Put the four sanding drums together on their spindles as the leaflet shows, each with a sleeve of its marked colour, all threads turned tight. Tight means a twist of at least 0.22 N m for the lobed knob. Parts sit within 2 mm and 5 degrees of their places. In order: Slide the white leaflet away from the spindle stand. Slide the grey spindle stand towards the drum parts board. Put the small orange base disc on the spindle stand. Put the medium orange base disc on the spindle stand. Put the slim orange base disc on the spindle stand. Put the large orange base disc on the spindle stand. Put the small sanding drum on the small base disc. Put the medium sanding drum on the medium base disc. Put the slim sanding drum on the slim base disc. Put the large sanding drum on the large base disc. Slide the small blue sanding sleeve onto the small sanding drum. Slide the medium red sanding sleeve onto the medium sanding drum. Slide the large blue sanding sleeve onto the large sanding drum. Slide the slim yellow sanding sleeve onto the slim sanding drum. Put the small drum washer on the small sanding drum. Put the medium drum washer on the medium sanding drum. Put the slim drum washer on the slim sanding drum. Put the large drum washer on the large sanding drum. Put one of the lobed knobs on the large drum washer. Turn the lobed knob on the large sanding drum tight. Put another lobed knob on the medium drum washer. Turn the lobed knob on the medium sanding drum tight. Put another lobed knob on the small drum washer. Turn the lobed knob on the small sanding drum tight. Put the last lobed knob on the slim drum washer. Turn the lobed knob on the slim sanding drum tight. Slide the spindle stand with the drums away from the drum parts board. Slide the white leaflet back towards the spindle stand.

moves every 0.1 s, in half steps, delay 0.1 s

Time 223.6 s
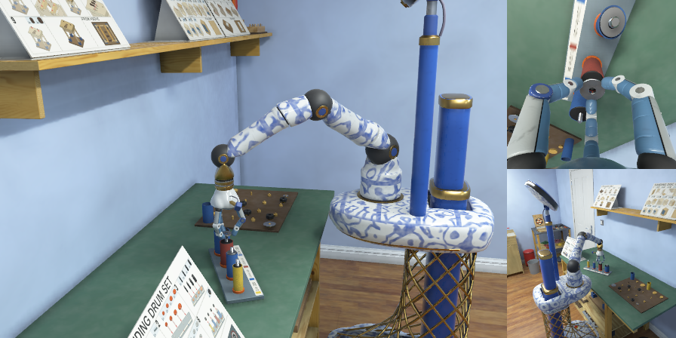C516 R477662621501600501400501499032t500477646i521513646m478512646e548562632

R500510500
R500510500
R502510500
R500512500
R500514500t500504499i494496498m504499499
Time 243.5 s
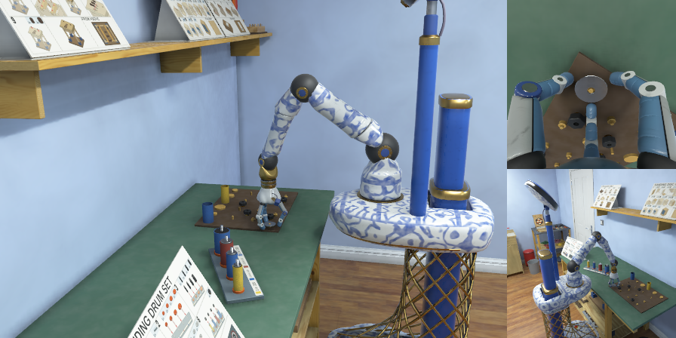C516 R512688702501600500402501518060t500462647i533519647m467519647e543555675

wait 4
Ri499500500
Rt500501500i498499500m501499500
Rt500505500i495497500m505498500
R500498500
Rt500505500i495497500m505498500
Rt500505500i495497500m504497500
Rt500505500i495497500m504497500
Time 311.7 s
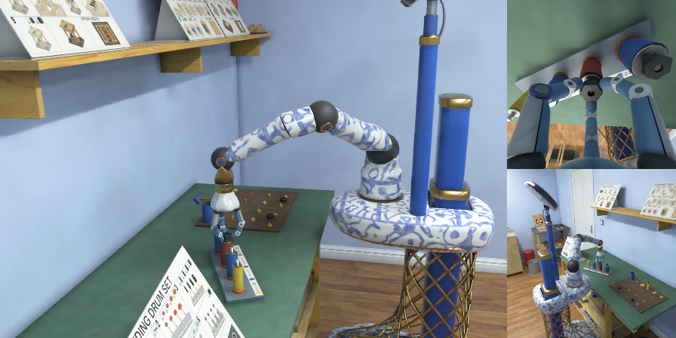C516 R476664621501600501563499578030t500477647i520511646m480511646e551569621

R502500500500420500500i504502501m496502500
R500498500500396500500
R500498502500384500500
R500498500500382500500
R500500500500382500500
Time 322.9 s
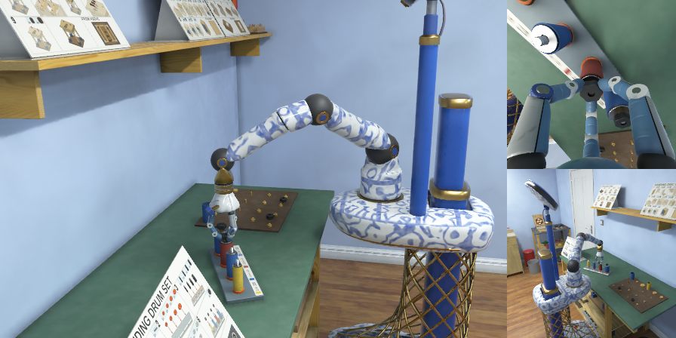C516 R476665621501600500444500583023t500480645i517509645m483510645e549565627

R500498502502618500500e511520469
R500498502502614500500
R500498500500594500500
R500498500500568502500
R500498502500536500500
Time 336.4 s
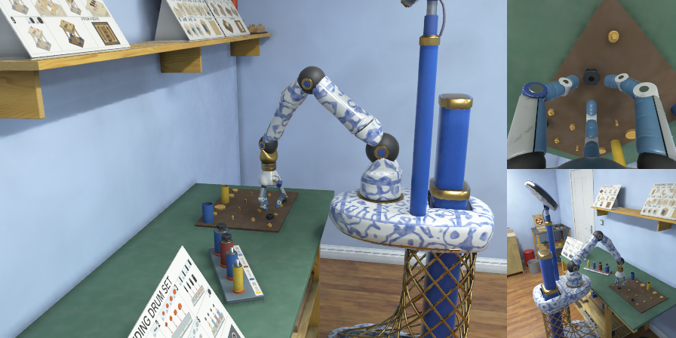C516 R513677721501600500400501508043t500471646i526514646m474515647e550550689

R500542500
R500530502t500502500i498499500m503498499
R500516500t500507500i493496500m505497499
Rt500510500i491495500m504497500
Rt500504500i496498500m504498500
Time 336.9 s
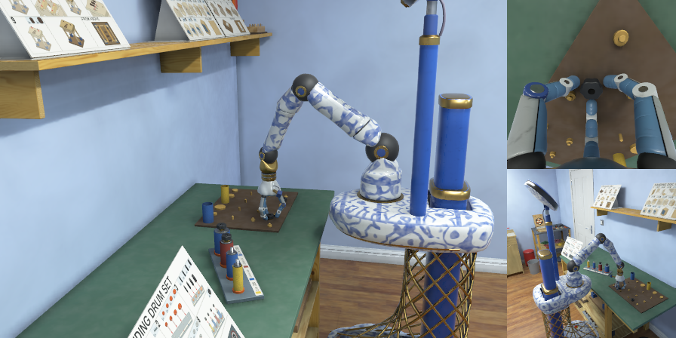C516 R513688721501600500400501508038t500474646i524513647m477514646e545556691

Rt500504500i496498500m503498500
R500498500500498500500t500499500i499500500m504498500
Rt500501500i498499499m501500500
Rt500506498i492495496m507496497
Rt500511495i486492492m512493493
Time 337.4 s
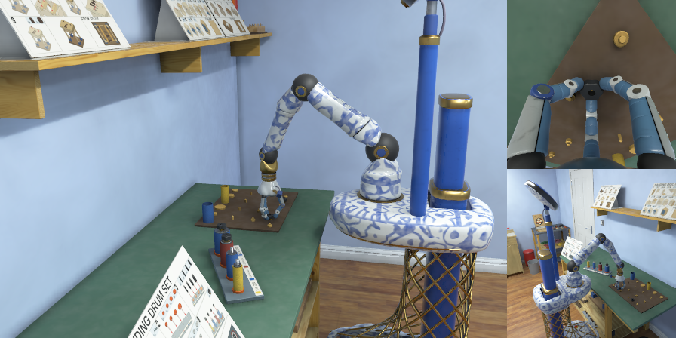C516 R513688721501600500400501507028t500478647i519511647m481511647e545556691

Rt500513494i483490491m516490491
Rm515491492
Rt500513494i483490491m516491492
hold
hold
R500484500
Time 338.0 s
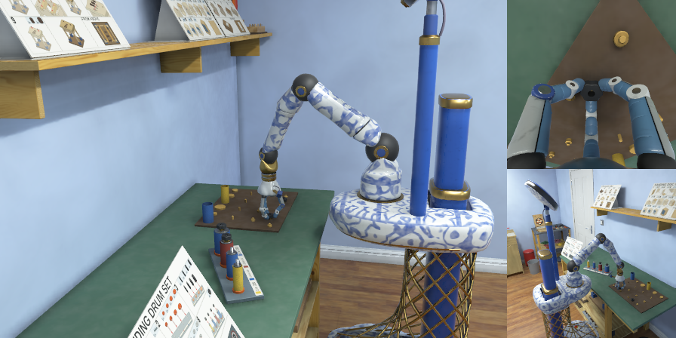C516 R513688721501600500400501507024t500481646i517510646m482510645e545556691

R500470498
R500462492
R495460481500496500500
R490460457500488500500
R484460436500476500500
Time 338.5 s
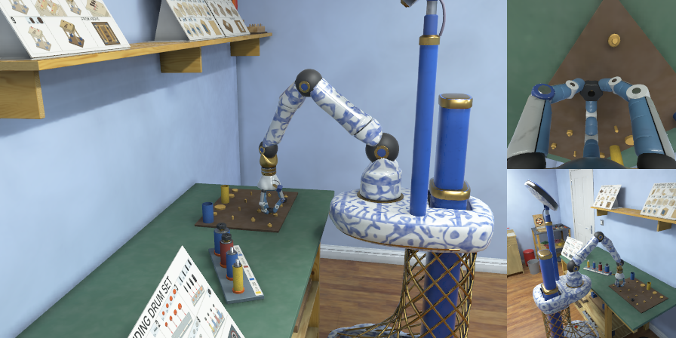C516 R512680719501600500400501506024t500481646i517510646m482510645e549551688

R480460418502458500500
R478462409500440500500
R477468407500426498500t500514493i483489490m517491491
R479474414500420498500t500516492i480488488m519490489
R478476419500418500500t500518491i478487486m522488487
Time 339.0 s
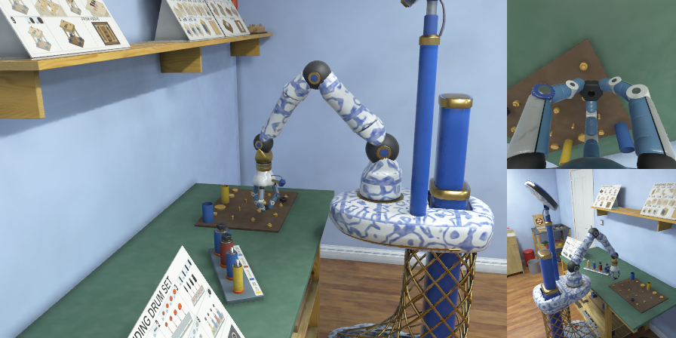C516 R507670698501600500407501463024t500481646i517510646m482510645e554544677

R480476418498416500500t500519490i476486485m523487486
R480478418498416500500
R480480418500416500500e503496479
R480480418500416500500e501498477
R480480418500416500500
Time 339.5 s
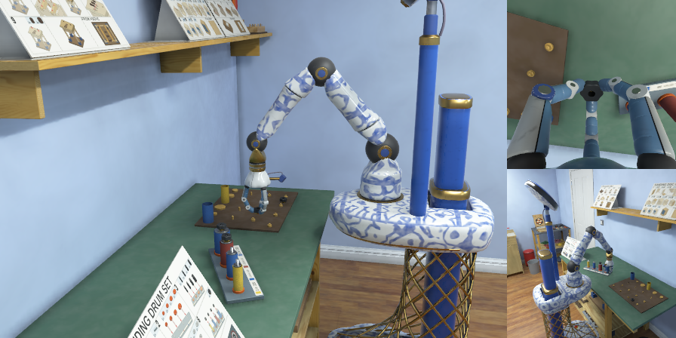C516 R501664676501600500460501408023t500481645i516510645m483510645e557541672

R481482420500418498500
R480482418498418500500
R480484416498416500500
R480484418500416500500
R480486418500416500500
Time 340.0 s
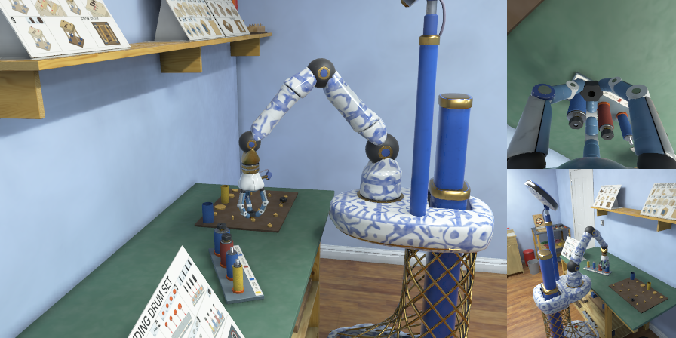C516 R496660657501600500528500404023t500481645i516510645m483510645e555542668

R480486416498416500500
R480486418498418500500
R480486418500418500500
R480488416500416500500
R479490413498418500500
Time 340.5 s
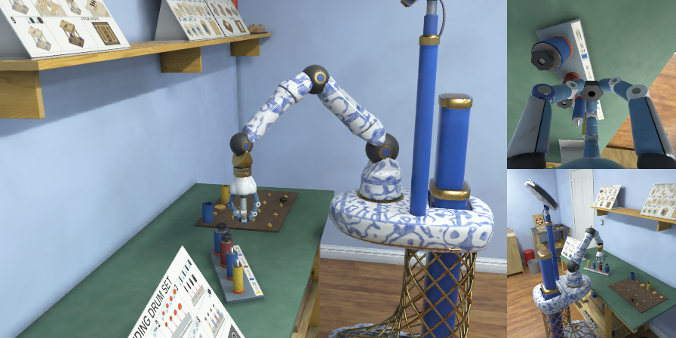C516 R490656633502600500591499459023t500481645i516510645m483510645e550547664

R477492405498426500500
R476494401499436502500
R480500408499454502500
R484506424498472500500
R487512446500486500500
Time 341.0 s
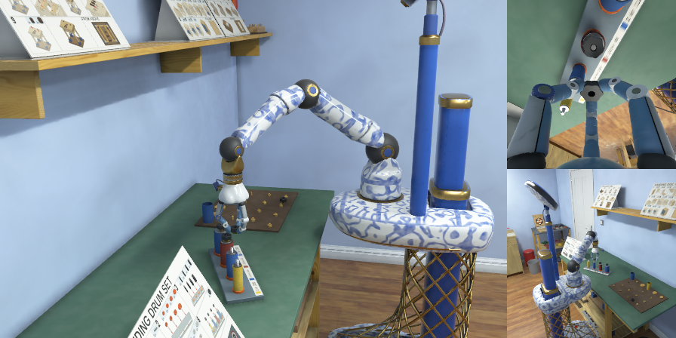C516 R484654610501600500598498518023t500481645i516510645m483510645e542558655

R492516467t500517491i479487487m521489488
R496510484499498502500t500513494i483489491m516492492
hold
hold
hold
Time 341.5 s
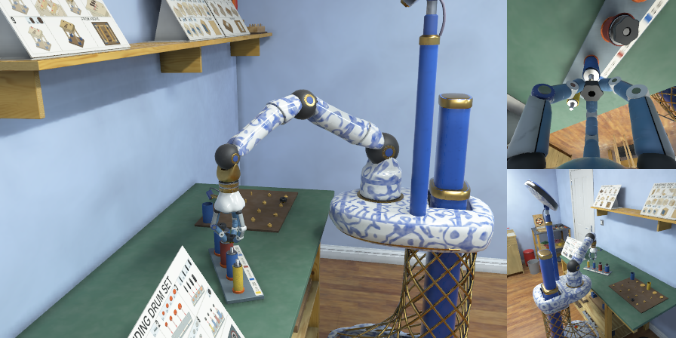C516 R482657600501600500596499528023t500481645i517510646m483511645e539564650

R500504500
R498508500
R498512500
R499512502
R500512502
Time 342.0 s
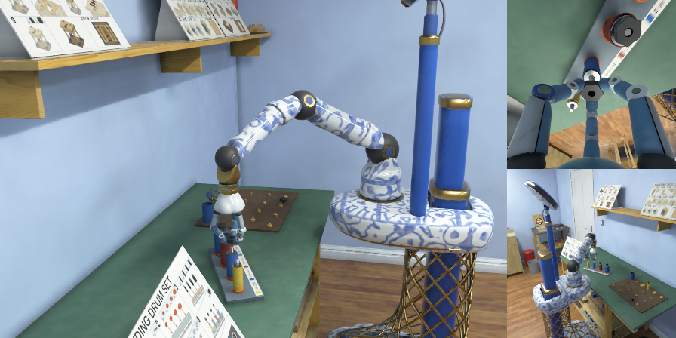C516 R482659600501600500596499527024t500481645i517510646m483511645e539565650

R500510502
R500510500e498504492
R498510500e500504492
R500510498
R500510500
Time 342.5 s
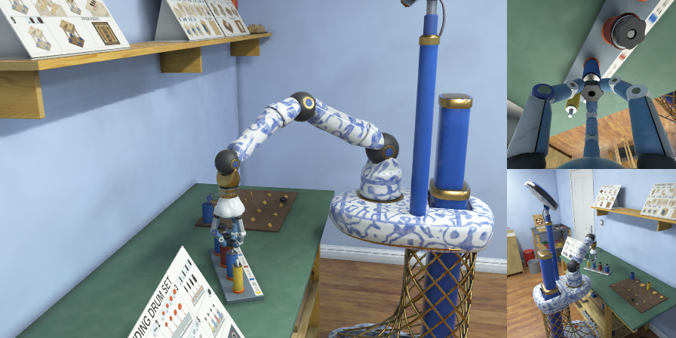C516 R482662600501600500596499527023t500481645i517510646m483511645e538566649

R500512502t500512494i482490490
R500512502
R498512500
R500500500t500514493i481489489m518490491
Rt500515492i479488487m520489489
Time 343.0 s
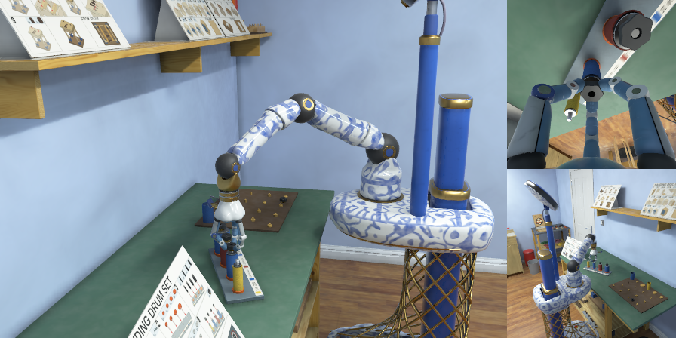C516 R482664600501600500596499527023t500481645i517510646m483511645e538567648

hold
hold
hold
hold
R499500502500524500500t500514493i480489488m518490490
R497500503500552500500t500513494i481489489m517491491
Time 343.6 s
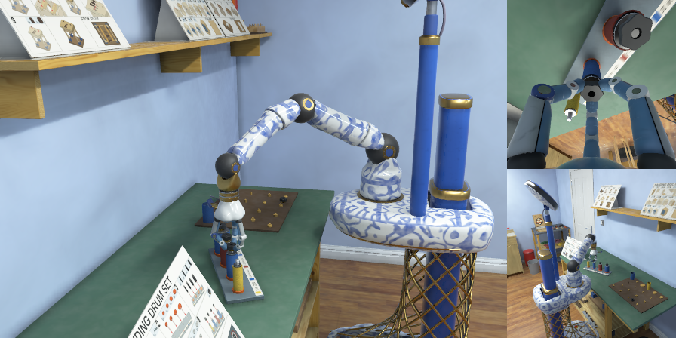C516 R482664600501600500597499526023t500481645i517510646m483511645e538567648

R499500502500580500500t500515493i480488488m519490490
R499500502500602500500t500517492i477487486m522488488
R500500502500614500500t500519490i475485483m524486485
R500500502500616500500i473485482m525485484
R500500502500616500500i474485483
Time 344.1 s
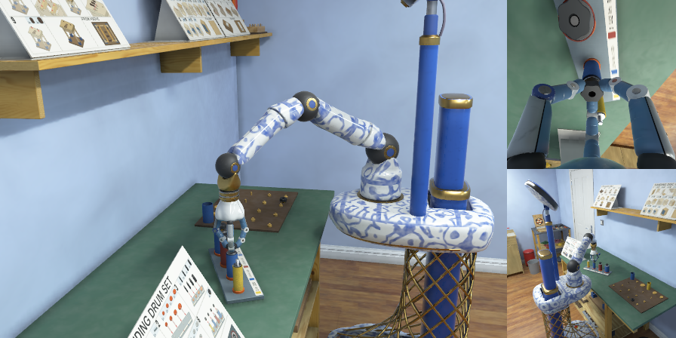C516 R482664600501600500583499445023t500482645i516511646m483511645e540565645

R500500502500614500500m524486485
R500500502502614500500
R500500500502616500500
R500500500500616500500
R500500500498614500500t500518491i475486484m523486486
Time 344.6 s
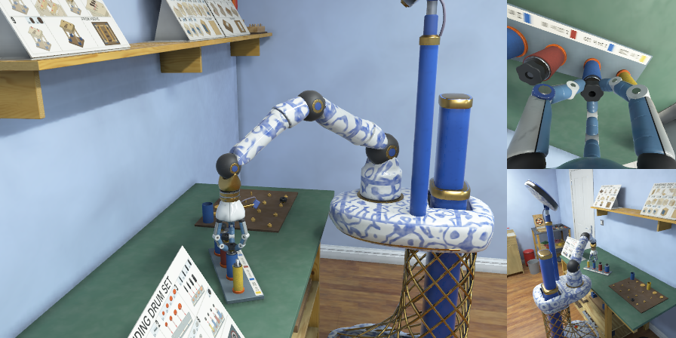C516 R482664600500600501492501400023t500482645i517510646m483511645e544564638

R500500500500614500500
R500500498500614500500e517504467
R500500498500614500500
R500500498500614500500
R500500498500614500500
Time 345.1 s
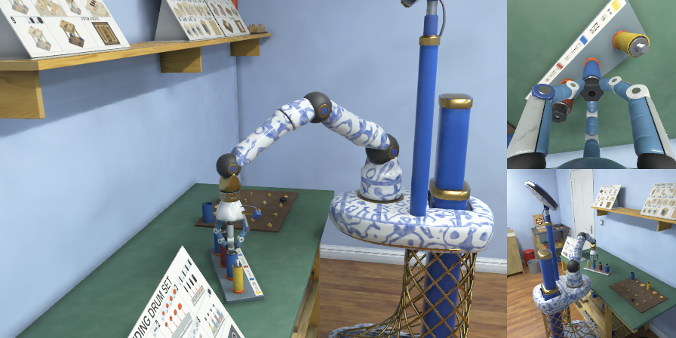C516 R482664600500600501415501448023t500481645i517510646m483511645e548564631

R498500499500614500500t500518491m522487487
R498500499500614500500
R498500500500614500500i475488485m522487487
R498500500500616502500
R498500500500614502500
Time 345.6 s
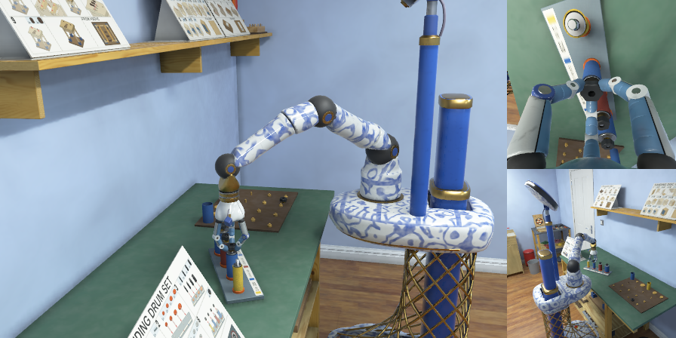C516 R482664599501600501418501558023t500481646i516510646m483510645e550566625

R496500501500614500500t500517491i477487485m522488487
R496500501500614500500e512514474
R496500501500614502500i477488486m522488488
R496500501500610502500
R497500503500592500500i477487486m522488487
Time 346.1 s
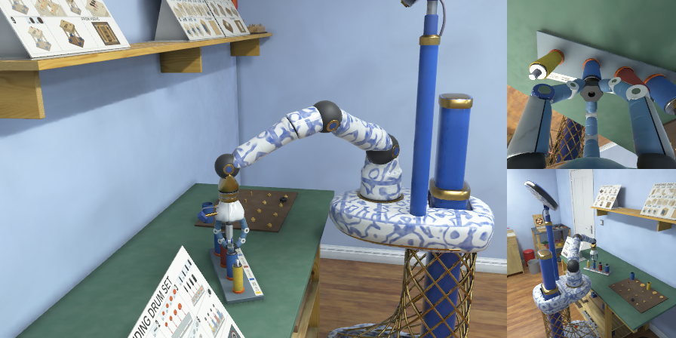C516 R482664599501600501499499600023t500481645i516511645m482511645e553569619

R499500502500566500500
R498500500500536502500
R498500500
hold
hold
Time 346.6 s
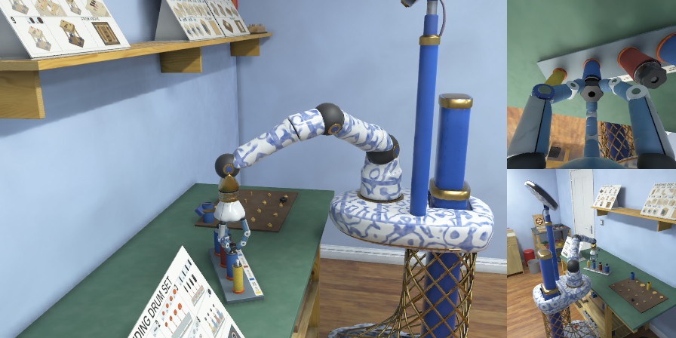C516 R481664600501600501549499587023t500482645i516511646m482511646e555570616

R500500500500500500500
hold
hold
hold
R500500500500500500500
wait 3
R498500500t500512495i483490491m516492492
R498500500500498500500t500503499i495497498m505497498
Rt500499500i501500500m499500500
R498500500500498500500t500499500i501500500m499500500
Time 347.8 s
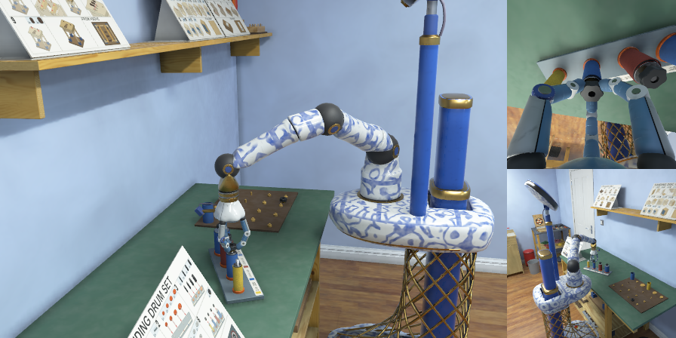C516 R481664599501600501549499587024t500481645i516511646m482511646e554571616

Rt500498500i501501500m499501500
R498502500500494500500t500498500i502501500m499501500
R500500500500476500500t500495500i506503500m496502500
R500500500500452500500t500494500i506502500m496503500
R500500502500420500500m496502500
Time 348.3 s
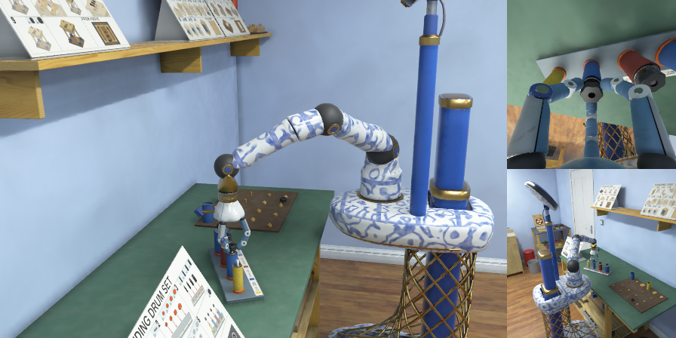C516 R481664599501600501542499591032t500477646i520513646m478513646e554571617

R500500502500396500500m499501500
R502498501500386500500t500498500
R502498500500382500500i501500500
R502498500500382500500
R502498500498382500500t500500501
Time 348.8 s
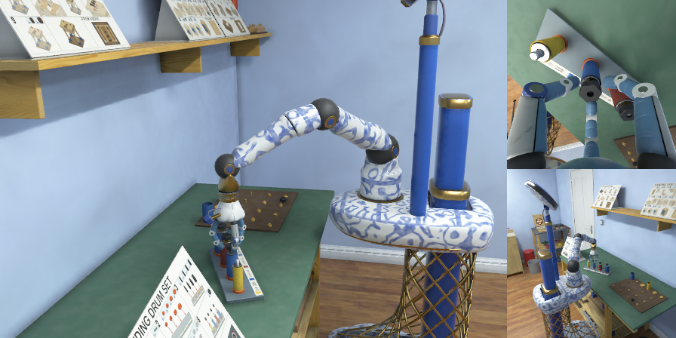C516 R481664600501600501463499593041t500472646i524514646m475515646e552567622

R500498502498382500500
R500498502500382500500
R500498502500382500500e490494519
R502498500500382500500
R502500500500384500500
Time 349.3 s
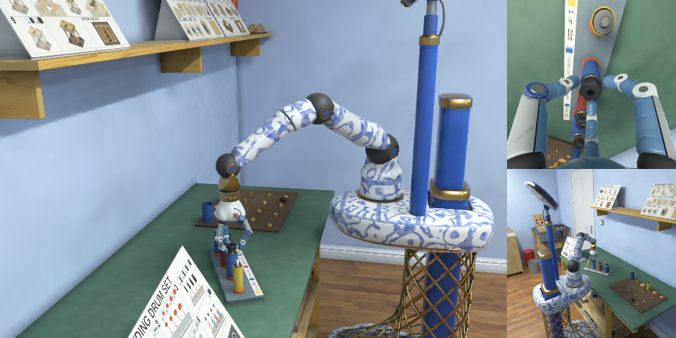C516 R482664600500600500400500499041t500472647i525514646m475515646e549564628

R500500502500384500500
R500500500500382500500
R500498500500382500500
R500500500502382500500
R500500500502382500500
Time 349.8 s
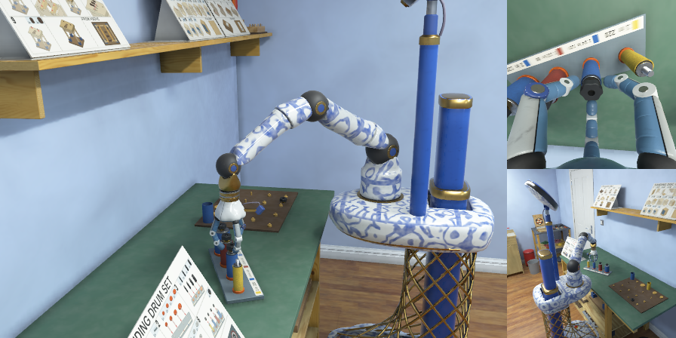C516 R482664600501600500455500411041t500472647i525514646m475515646e545564635

R500500500500382500500
R500498500500382498500
R500500502500382500500
R500500500500382500500
R500498500500384500500
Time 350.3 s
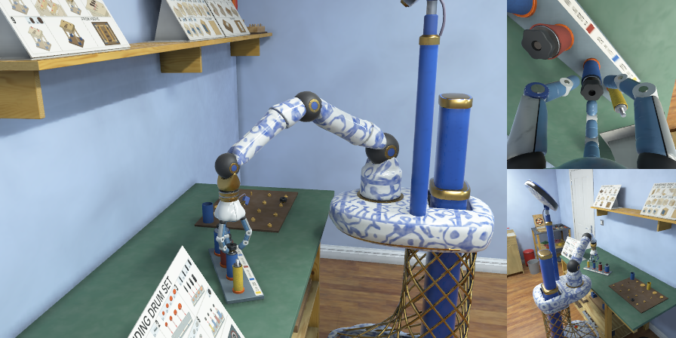C516 R482664600501600500559500419041t500472647i525514646m475515646e541565642

R500498500500388500500t500503500i498499501m501499501
R500500500500406500500t500506500i493496501m506496501
R500500500500432500500i496498500m505496500
R500500500500464500500t500506500i494497500m505497500
R502500500500492500500t500503499i496498498m504498498e503496497
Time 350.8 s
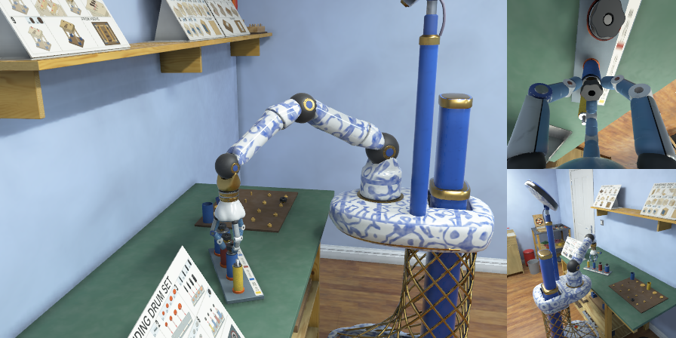C516 R482664600501600501600499496031t500477647i520512647m479512647e538567647

R500500502500524500500t500509496i487492494m513493494e508494490
R500500500500550500500t500515493i480488489m520489489
R500498500500582500500t500517492i478488488m521487488
R500498500500606500500t500517492i477488487m521487488
R500498500500616500500i478489487m520487488
